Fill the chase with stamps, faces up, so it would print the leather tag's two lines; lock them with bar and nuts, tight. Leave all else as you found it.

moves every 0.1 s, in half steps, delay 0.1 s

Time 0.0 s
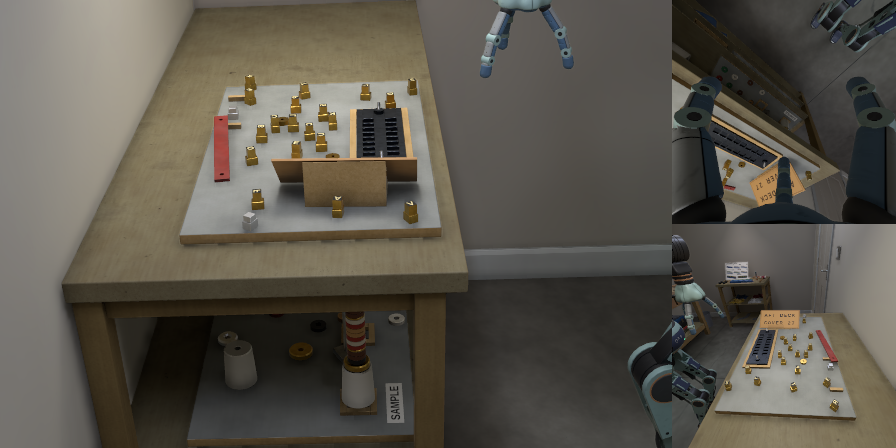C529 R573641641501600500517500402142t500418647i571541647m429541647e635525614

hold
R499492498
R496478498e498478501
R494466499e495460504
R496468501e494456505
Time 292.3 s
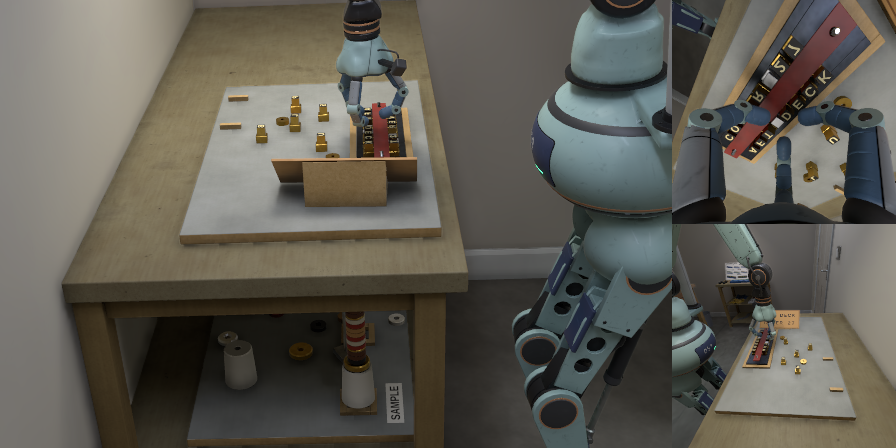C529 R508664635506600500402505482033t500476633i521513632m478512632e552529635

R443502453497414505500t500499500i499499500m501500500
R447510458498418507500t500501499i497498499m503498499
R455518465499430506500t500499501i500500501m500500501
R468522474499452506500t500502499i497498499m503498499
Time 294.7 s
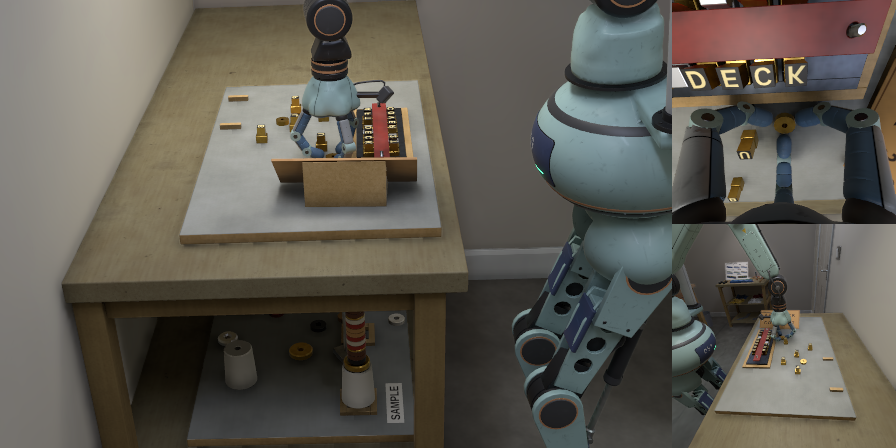C529 R493676624500600500444500417029t500477632i519511632m481511632e539540628

hold
Rm504498500
Rt500504500i496498500m504498500
Rt500499500i496498500m500499500
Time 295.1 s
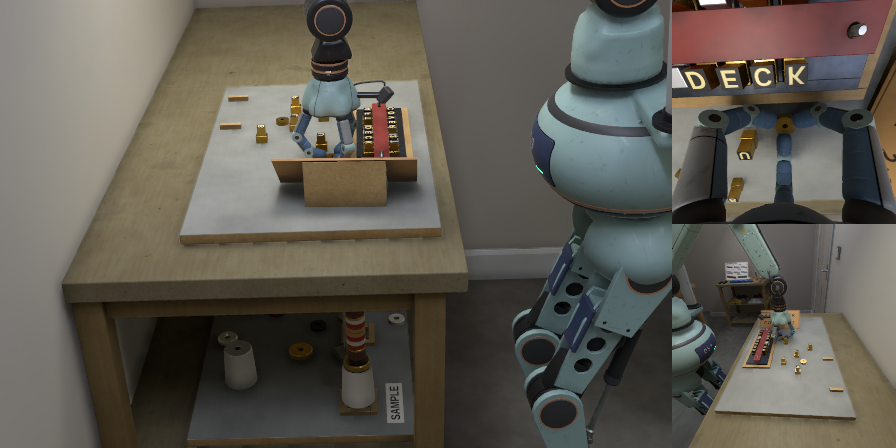C529 R493676624500600500444500417020t500483633i516509632m484509633e539540628

Rt500499499i499499499m501499499
Rt500501498i497498497m504498497
hold
Ri498499499m503499499
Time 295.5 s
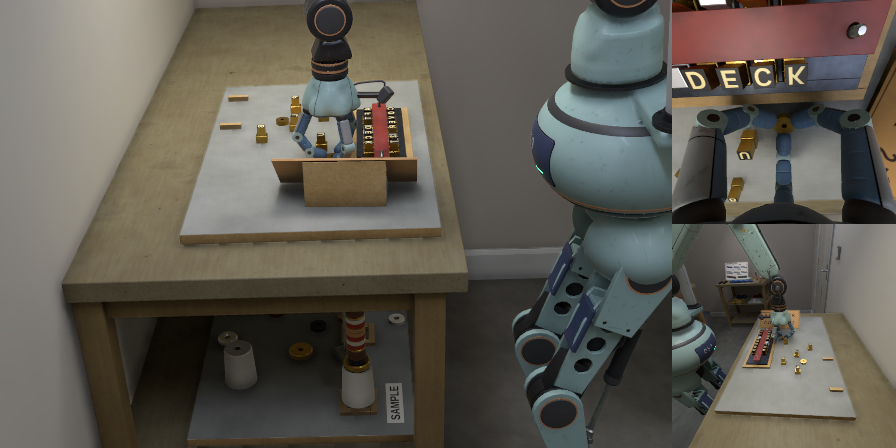C529 R493676624500600500444500417019t500483632i515508632m485509632e539540628

hold
Ri497499499m503498499
hold
Ri496499498
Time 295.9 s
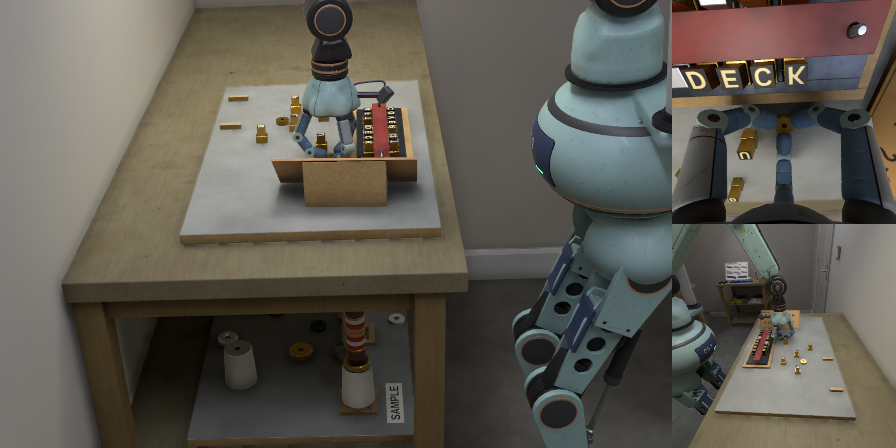C529 R493676624500600500444500417019t500483632i515508632m485509632e539540628

hold
Rt500502499m504498498
R500498500
R500488500
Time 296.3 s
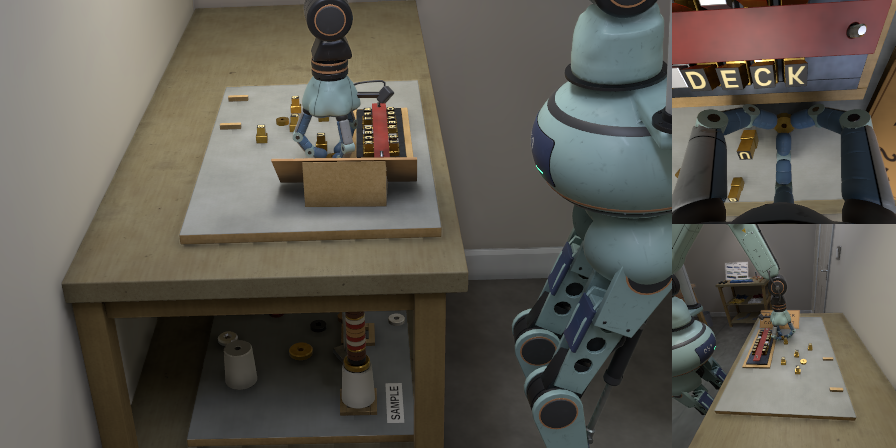C529 R493676624500600500444500417018t500483632i515508632m485508632e540540628

R500472500
R500448500i496498498
R502432499
R503438497502492499500
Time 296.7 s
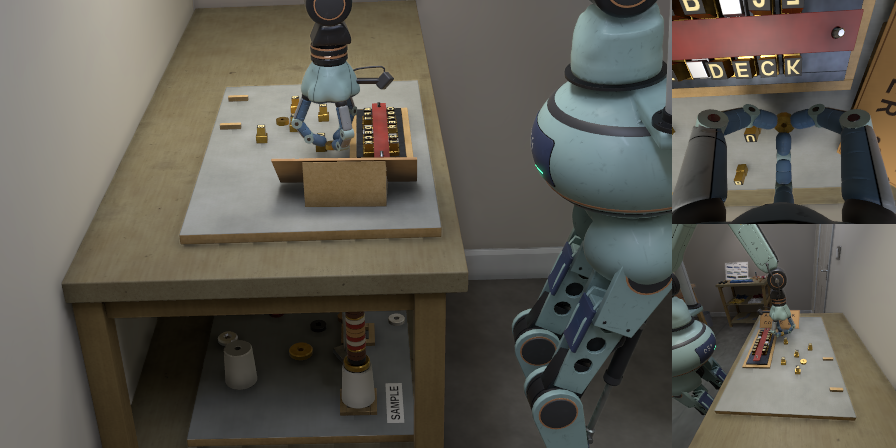C529 R493666623500600500444499417018t500483632i515508632m485508632e546534629

R507456496502480499500
R512480493500458500500i497499498
R519494489500436500500
R527500485502418499500i496499498
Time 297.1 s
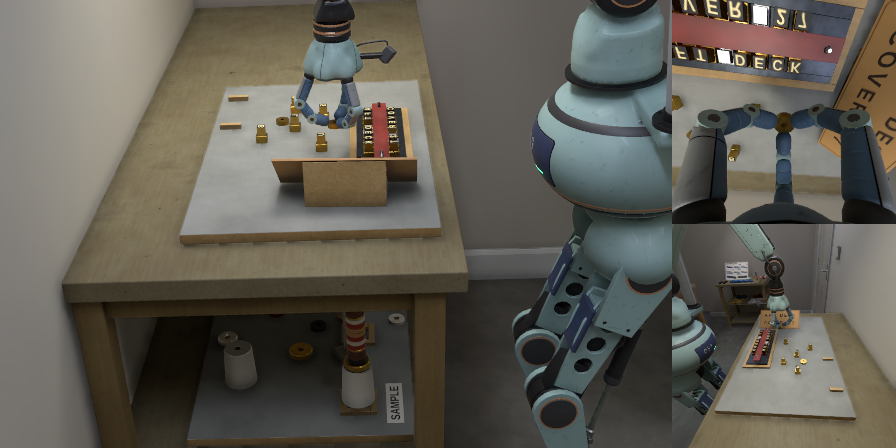C529 R495660622500600500471500404018t500483632i515508632m485508632e550531628

R530500483500408500500m505498497
R532500482500404500500t500503499i495498497
R530500483501404502500
R530500483501404502500
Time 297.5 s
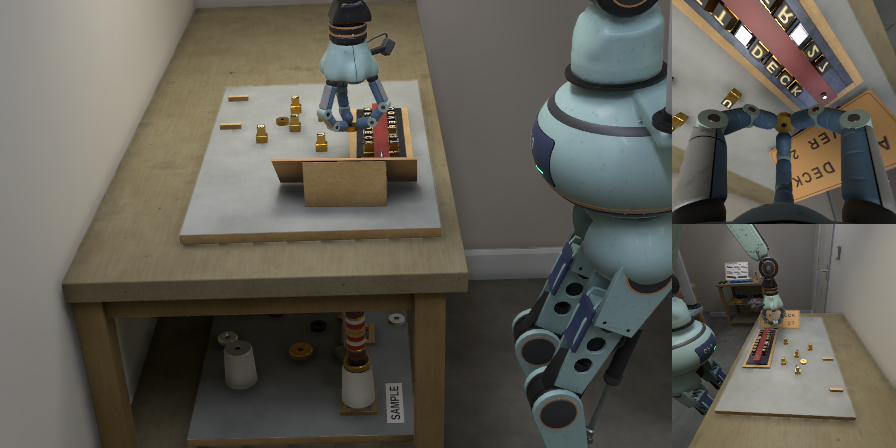C529 R502660618500600500541500409018t500483632i515508632m485508632e554528627

R533500483502404499500
R533500483502402499500
R530500483500404500500
R528500484500414500500
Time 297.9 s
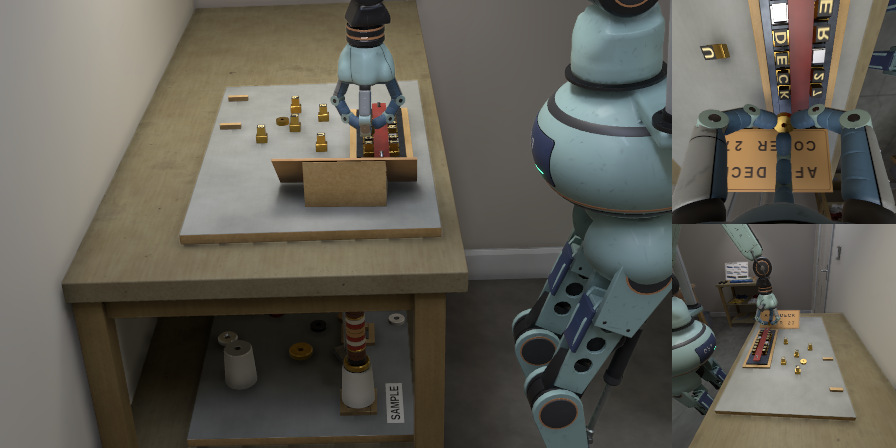C529 R508660615500600500587500450018t500483632i515508632m485508632e556527625

R524500488500428500500
R516500492500450500500
R509500495500470500500
R503500497500488500500
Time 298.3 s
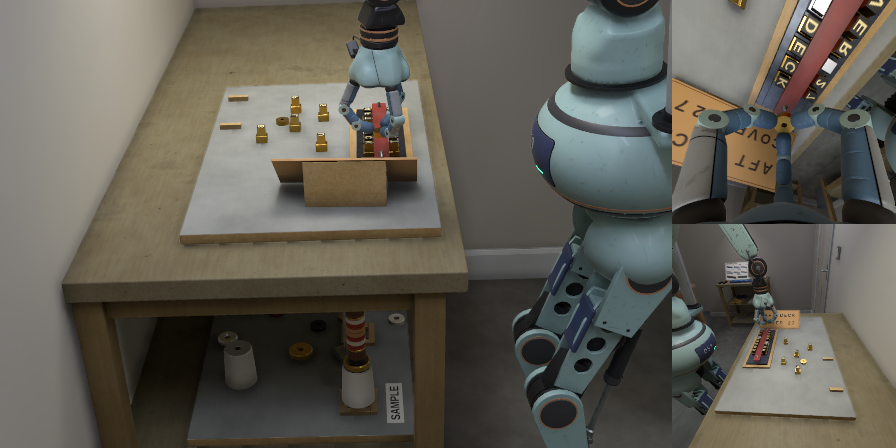C529 R513660613500600500600500497018t500483632i515508632m485508632e559525624

Rt500502499i497499498m504499498
R500500500500500500500
hold
Ri496499498m504498498
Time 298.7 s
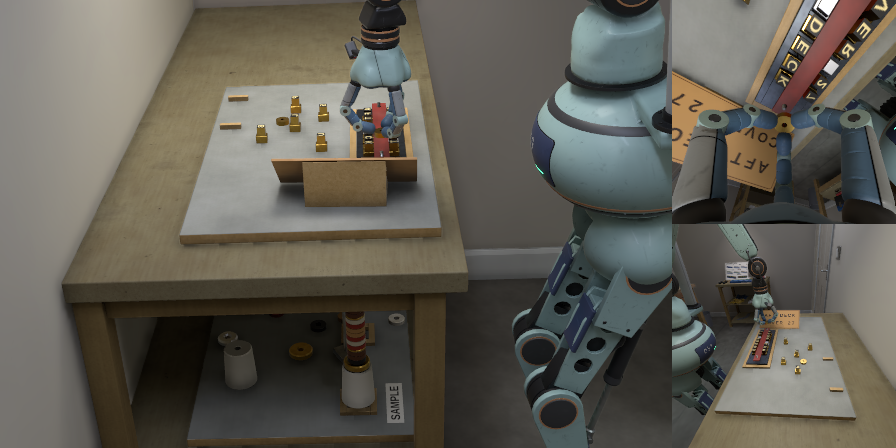C529 R513660612500600500600500498018t500483632i515508632m485509632e559525624

hold
hold
hold
R500504500
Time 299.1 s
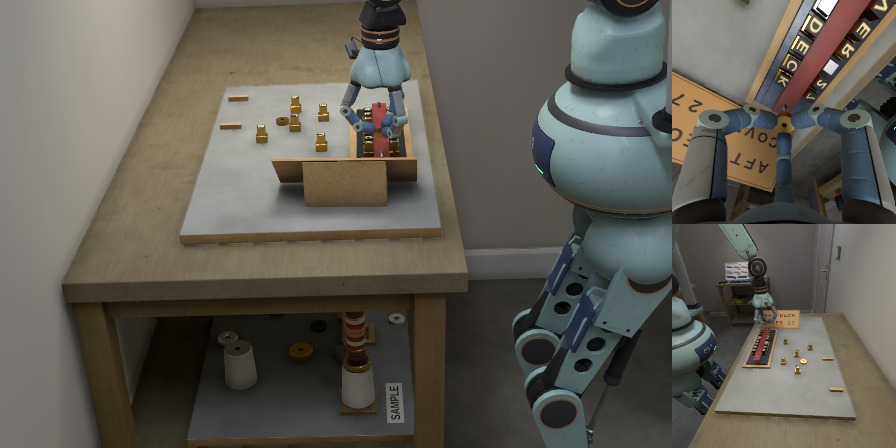C529 R513660612500600500600500498018t500483632i515509632m485509632e559525624

R499510498
R499516498m504498497
R500522500
R500522500
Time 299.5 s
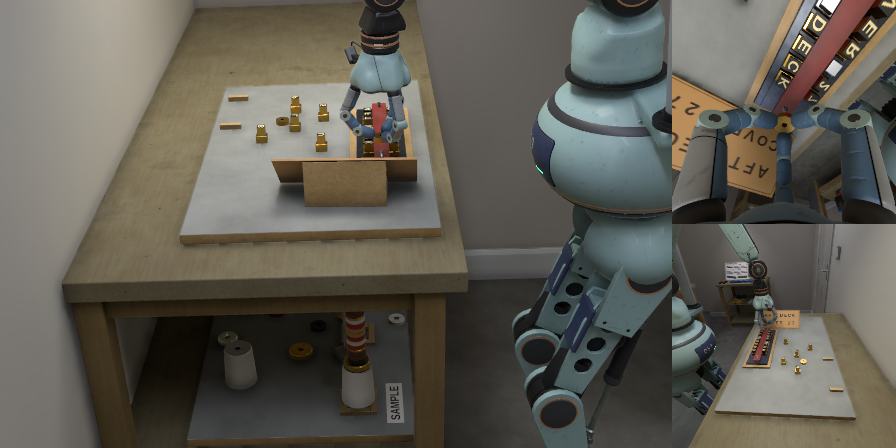C529 R513664612500600500600500498018t500483632i515509632m485509632e557527624

R500518500
R500512500
R500508500m505498497
Ri495498497
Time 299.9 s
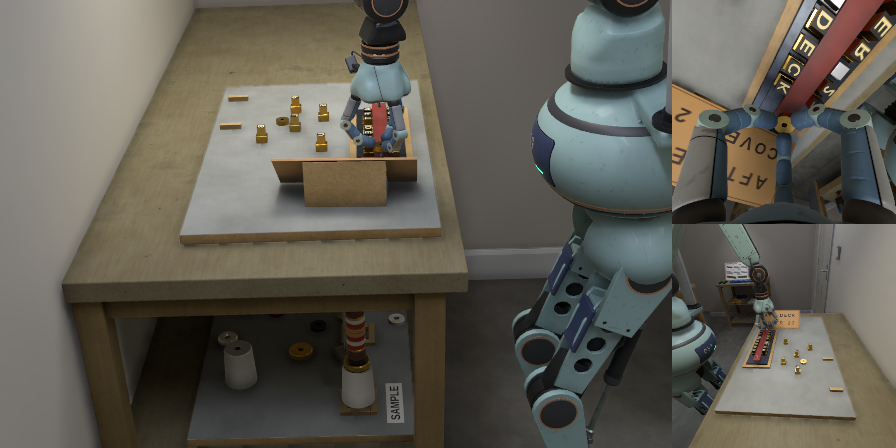C529 R513666612500600500600500498018t500483632i515509632m485509632e555528623

Rt500502498
hold
hold
hold
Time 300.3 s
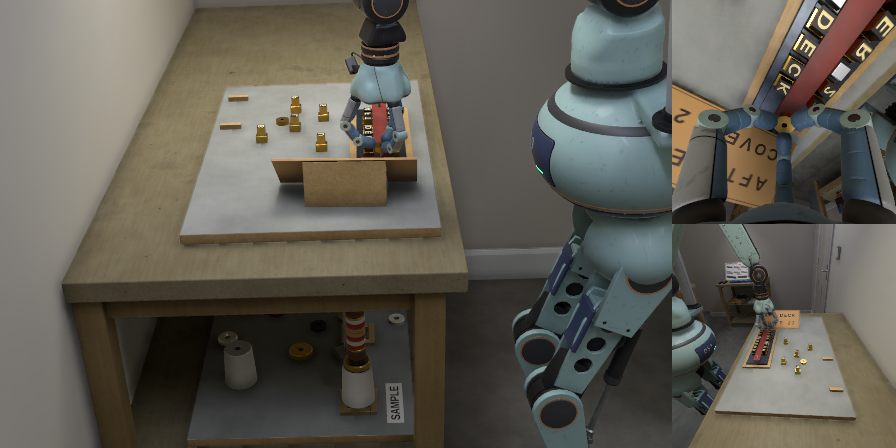C529 R512667612500600500600500498018t500483632i515508632m485509632e554528623

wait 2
R500502500
hold
R502504499
R502506499
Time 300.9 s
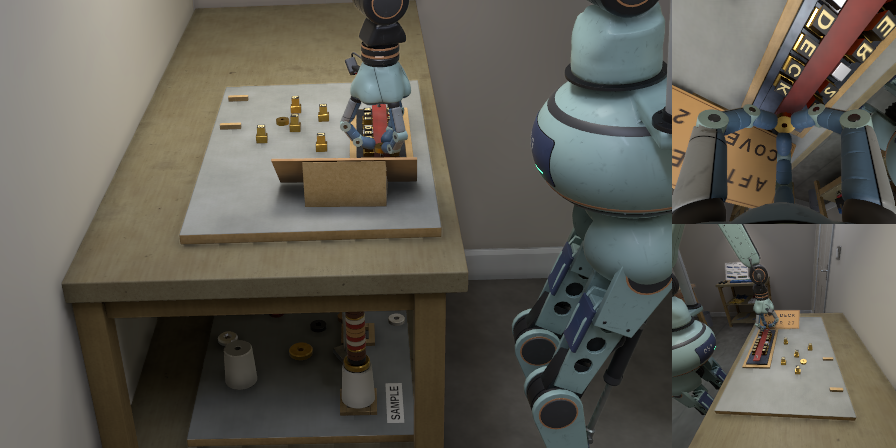C529 R513667612500600500600500498018t500483632i515508632m485509632e554529623

R500508500
hold
R500504500
hold
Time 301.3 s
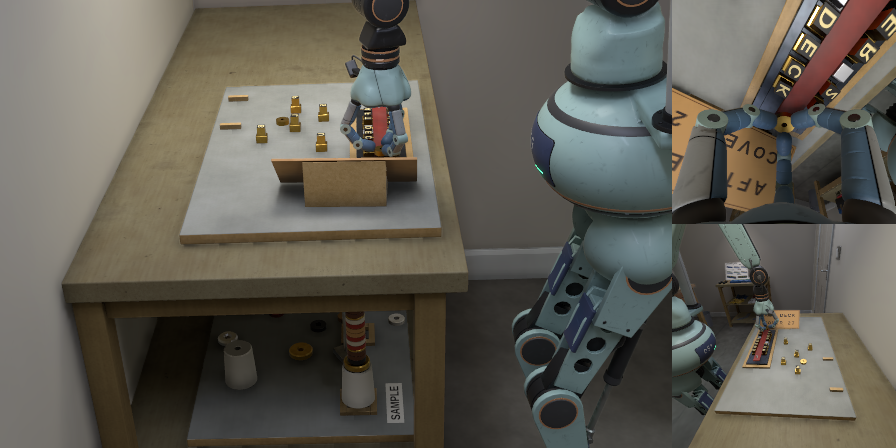C529 R513668612500600500600500498018t500483631i515508632m485509632e553529623

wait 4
R500502500500548500500
R500502500500598500500
R500502500499616498500
R500502500499618498500
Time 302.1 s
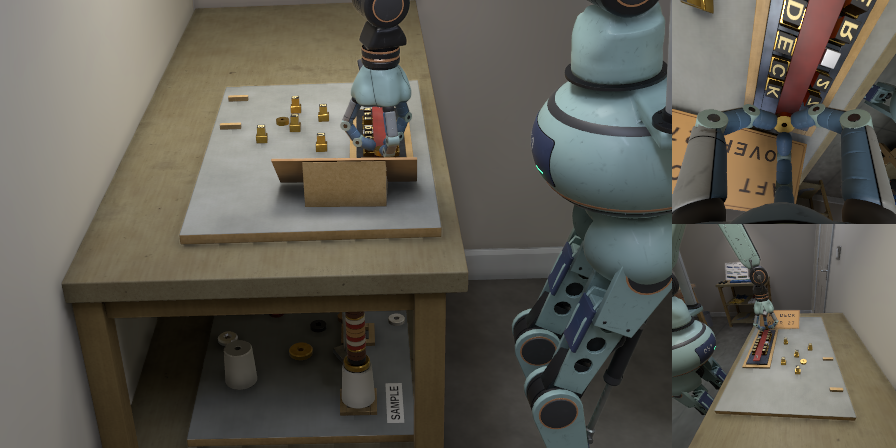C529 R513668612500600500589500454018t500483631i515508632m486509632e553529623

R500502500499620498500
R500502500498622501500
R500502500498622501500
R500502500499618498500
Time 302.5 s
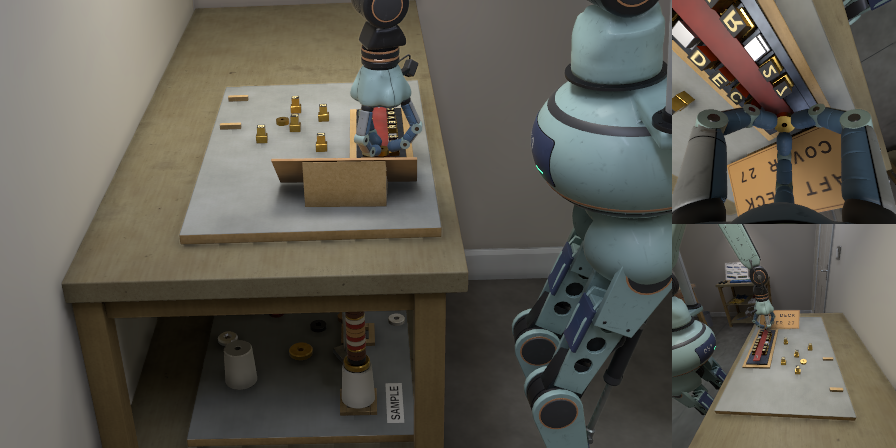C529 R513668612500600500531500405018t500483631i515508632m486509632e553529623

R500502500499618498500
R499502498499620498500
R499502498497620500500i494498497m504497498
R500502500498618501500
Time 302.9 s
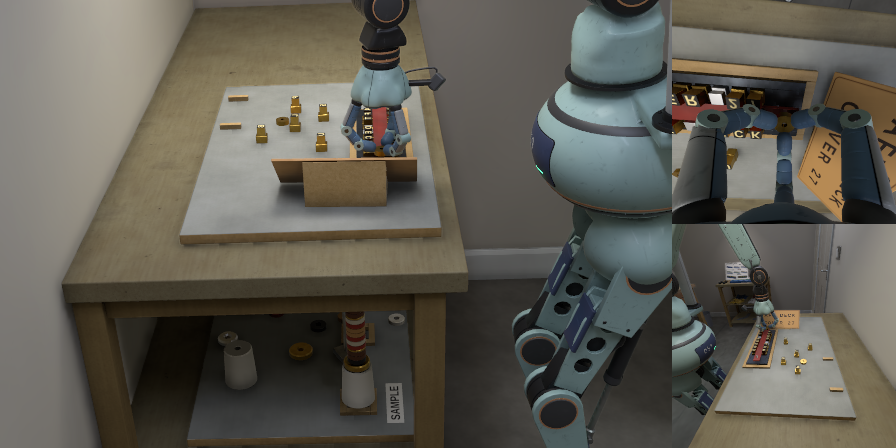C529 R513668612500600500445500416018t500483631i515508632m486509632e553529623

R500500500500618500500
R499500498499620498500
R500502500497620500500
R500502500498618501500
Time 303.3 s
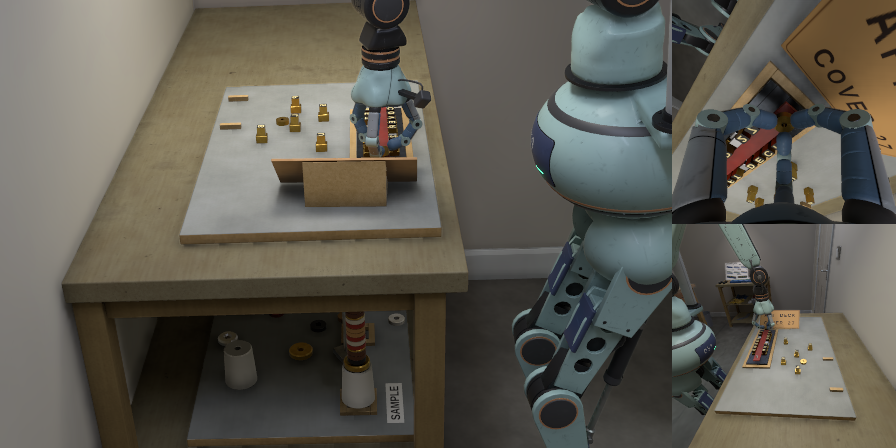C529 R513668612500600500400500501018t500483631i515508632m485508632e553529623

R500502500500618500500
R500502500499618498500
R500502500497618500500
R500500500498620501500
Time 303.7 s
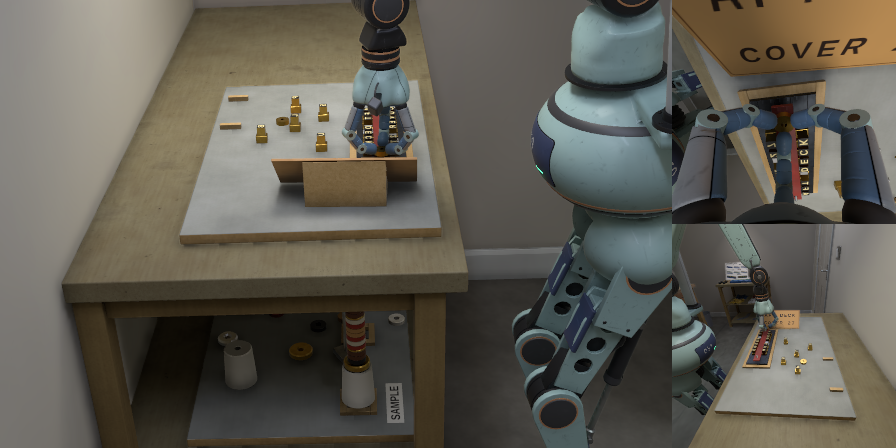C529 R513668612500600500438500578018t500483631i515508632m485509632e553529623

R500500500500618500500
R500502500499618498500
R500502500497618500500
R500500500498618501500
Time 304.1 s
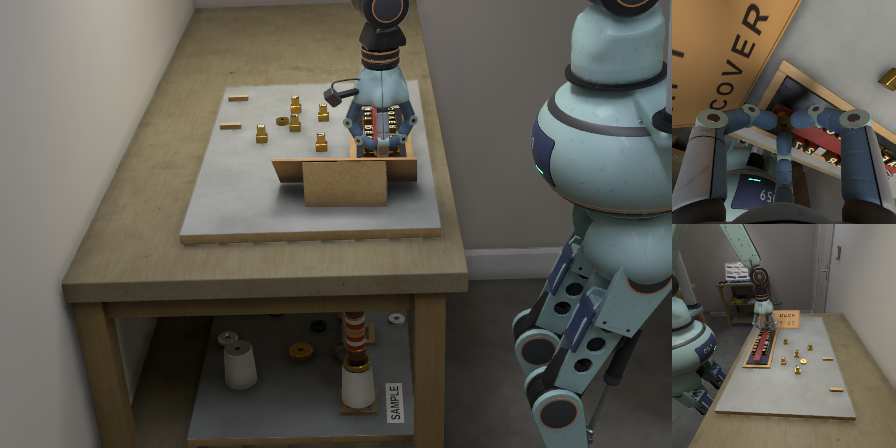C529 R513668612500600500522500598018t500483632i515508632m485508632e553529623

R500500500500618500500
R500500500500610500500
R500500500500570500500
hold
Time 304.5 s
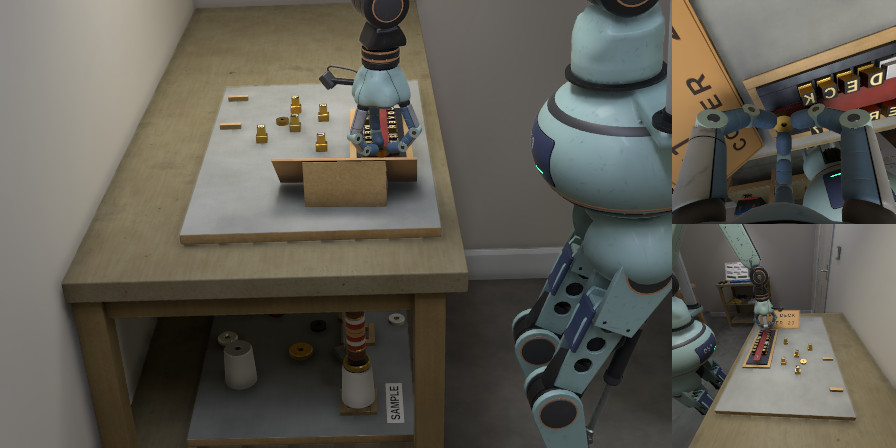C529 R513668612500600500586500551018t500483632i515508632m485508632e553529623

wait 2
R500500500500500500500t500502500i497499498m502498499
Rt500499500i500499500m501500500
Rt500498500i502501500m498501500
Rt500497500
Rt500498500
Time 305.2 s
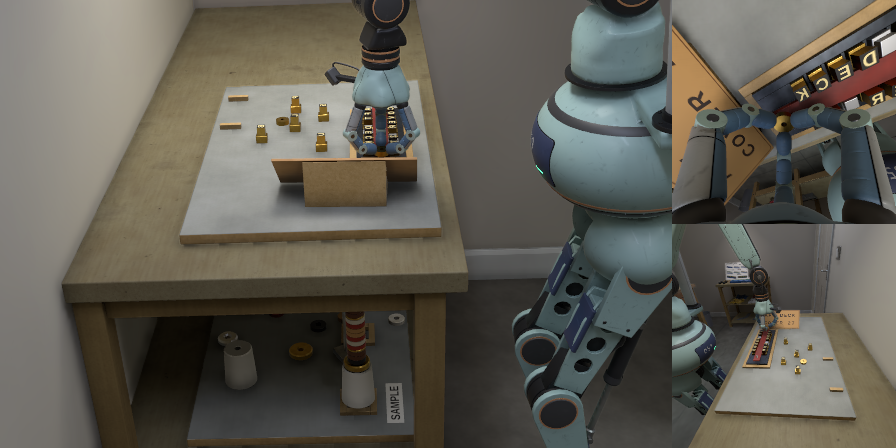C529 R513668612500600500588500547021t500481632i516508632m485509632e553529623

Ri501501500m498501500
Ri501501500
R500496500
R500494500500476500500t500499501
R500496500500430500500
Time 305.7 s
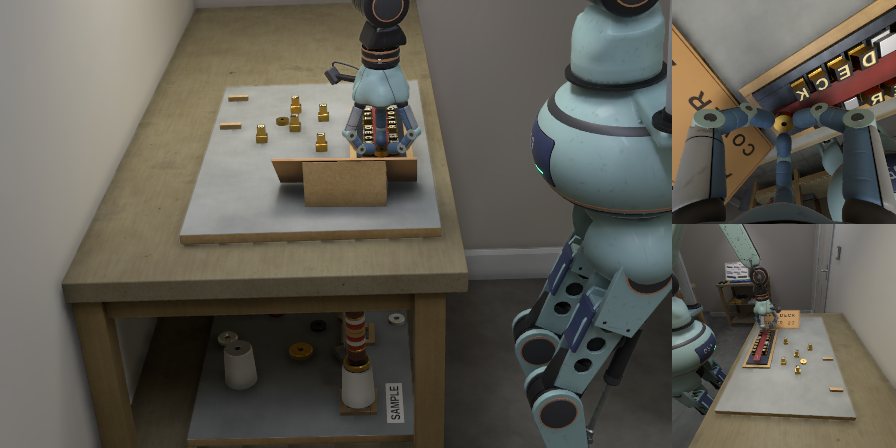C529 R513668612500600500587500549024t500480632i517510632m483510632e553529623

R500500500500400500500
R500500500501390502500
R500500500503388500500
R500500500502388499500
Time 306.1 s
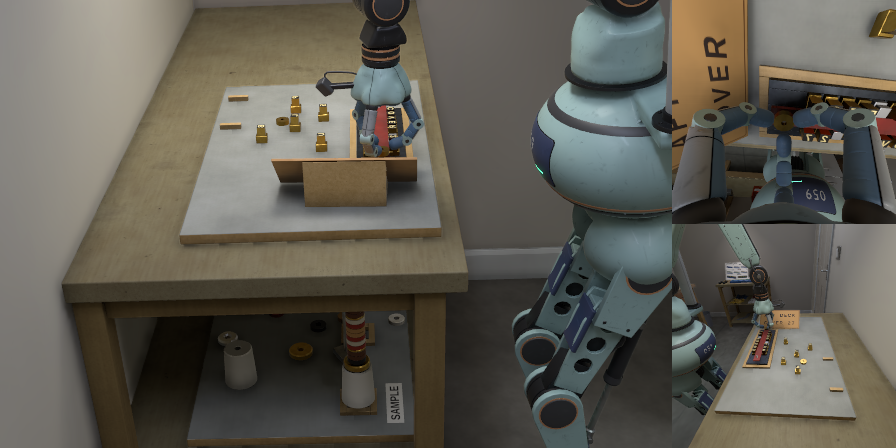C529 R513667612500600500522500597024t500479633i518510632m483510632e554529623

R500500500500388500500
R500500500500388500500
R500500500501388502500
R500500500501388502500
